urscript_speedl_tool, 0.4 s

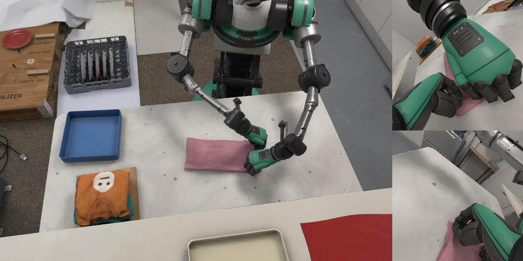R 260 1078 619, 1 100 -1, 100 -1 -2, 0, tips 16 46 121, 21 58 124, 5 55 124, -12 55 122, -27 57 109. L 251 1079 514, 0 100 0, 100 0 3, 0, tips 16 -43 121, 21 -56 124, 4 -54 123, -13 -55 122, -28 -57 109. Base. Camera 1093, 1 85 53, 100 -2 0

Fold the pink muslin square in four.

speedl(in_tool([-0.001, -0.002, -0.002, 0.00, 0.00, 0.00]), a=5) # right
rq_move(255) # right
set_thumb([0.000, 0.007, -0.003]) # right
set_index([-0.001, -0.005, 0.000]) # right
set_middle([-0.002, -0.006, -0.003]) # right
set_ring([0.000, -0.007, 0.000]) # right
set_little([0.000, -0.006, 0.000]) # right
speedl(in_tool([-0.002, -0.003, 0.000, 0.00, 0.00, 0.00]), a=5) # left
rq_move(255) # left
set_thumb([-0.001, -0.004, -0.001]) # left
set_index([0.000, 0.003, -0.001]) # left
set_middle([0.000, 0.007, -0.001]) # left
set_ring([0.000, 0.003, 0.000]) # left
set_little([0.000, 0.009, 0.000]) # left
set_base([0.000, 0.000, 0.000])
